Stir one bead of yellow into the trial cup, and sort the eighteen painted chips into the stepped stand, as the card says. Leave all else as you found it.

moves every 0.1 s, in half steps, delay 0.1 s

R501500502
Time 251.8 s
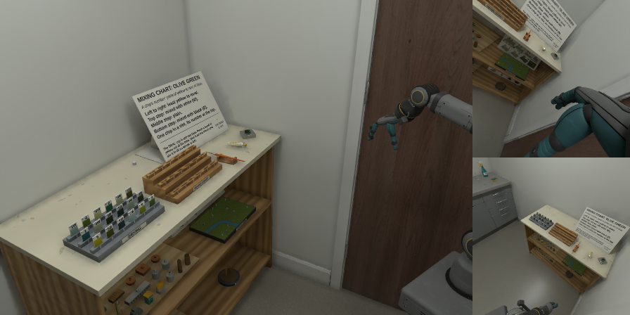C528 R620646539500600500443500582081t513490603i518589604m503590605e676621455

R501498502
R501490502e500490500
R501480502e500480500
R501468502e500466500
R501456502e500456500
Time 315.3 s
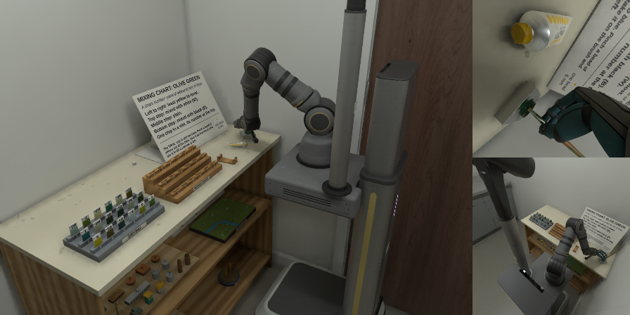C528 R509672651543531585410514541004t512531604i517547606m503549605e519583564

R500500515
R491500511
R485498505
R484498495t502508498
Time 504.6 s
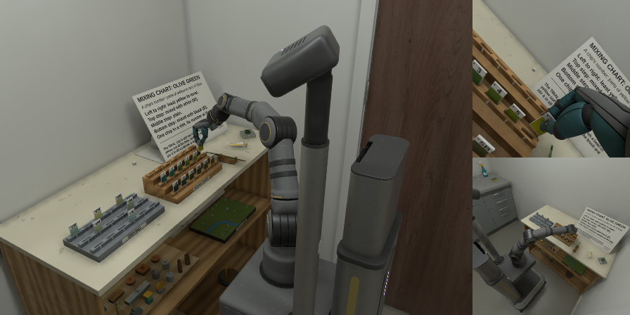C528 R463660578490599507415488551000t513535604i518544605m504543605e528614495

hold
hold
hold
R498500501498498501500
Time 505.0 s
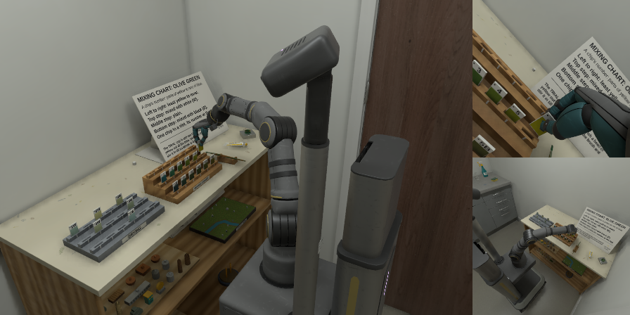C528 R463660578490599507415488551000t513535604i518544605m504543605e528614495

hold
hold
R499500498500500500500
hold
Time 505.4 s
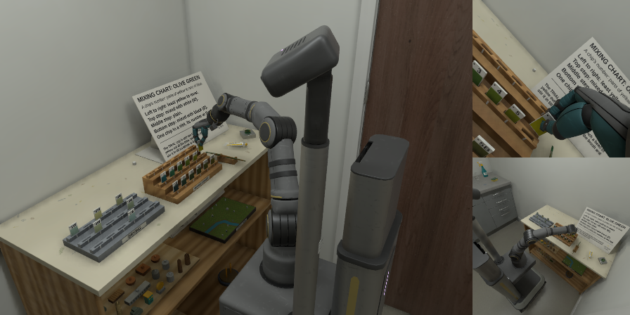C528 R463660578489599506415488551000t513535604i518544605m504543605e528614495

hold
R501508502502488501500
R502516501503478503500
R503522503503478503500
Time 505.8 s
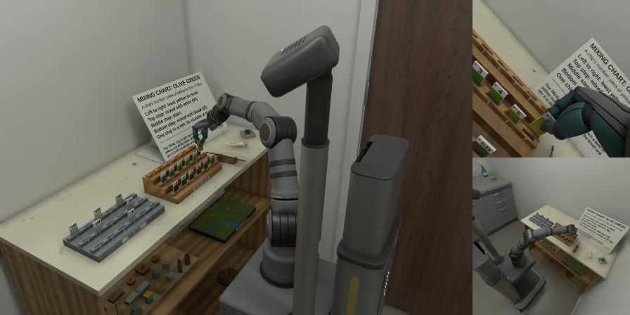C528 R463661578489599506413487548000t513535604i518544605m504543605e528615496

R501520502
R500518500
R498516501
R500518500
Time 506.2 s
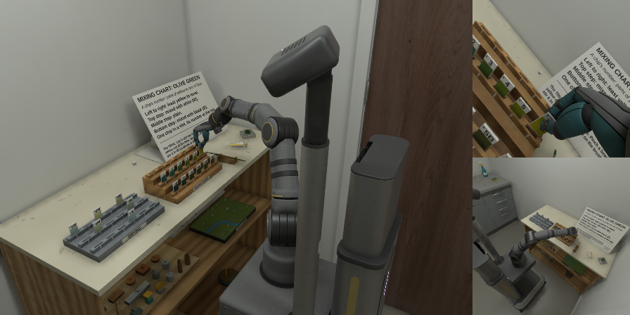C528 R463664578487599507410486541000t513535604i518544605m504543605e529616498

R500518500
R500514500
hold
hold
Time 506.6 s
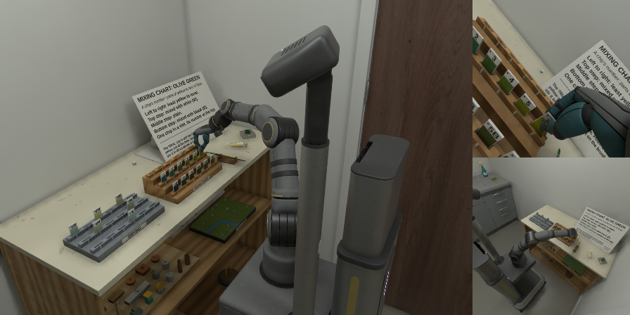C528 R463667578487599506410486541000t513535604i518544605m504543605e530616498

hold
R500504500
R500508500t502525488i498484492m500489494
R500508500t500509497i500494498m500496498
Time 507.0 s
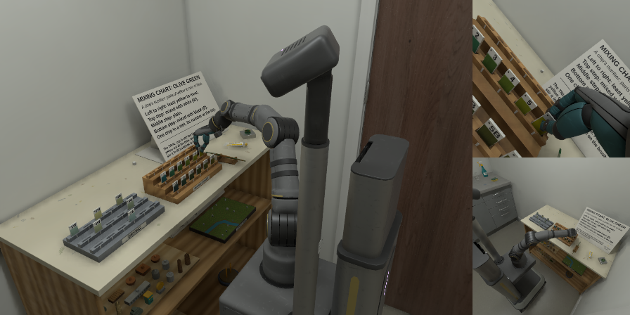C528 R463667578487599506410486541000t513535604i518544605m504543605e530616498

Rt500499500i500501500m499500500
Ri499502500m498501500
Rt500499500i499502500m500502500
Rt500499499i500502499m500502499
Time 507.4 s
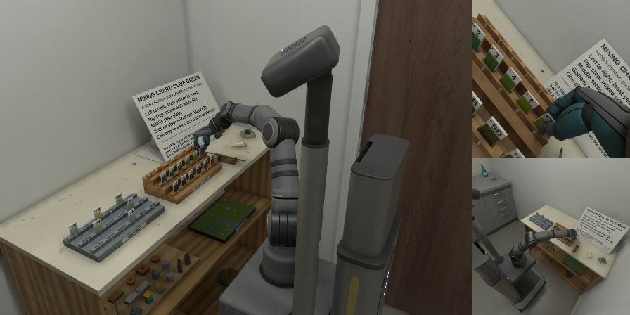C528 R463668578487599506410486541000t513532605i518546605m504544606e530616498

Rt500495500i500506500m500508500
Rt500491499i500508500m499509499
Rt500493500i499506501
Rt500497500m500503500
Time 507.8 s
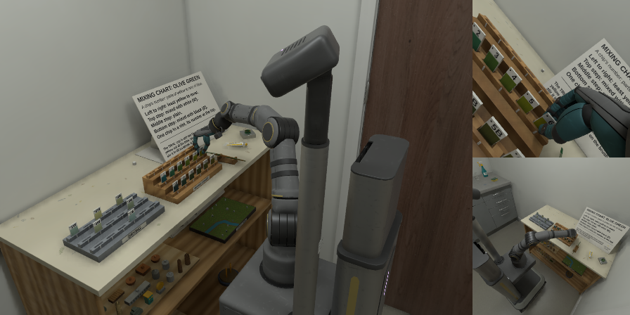C528 R463668578487599506410486541013t513527604i518552605m504552605e530616498

Rm500501500
hold
hold
R500480500
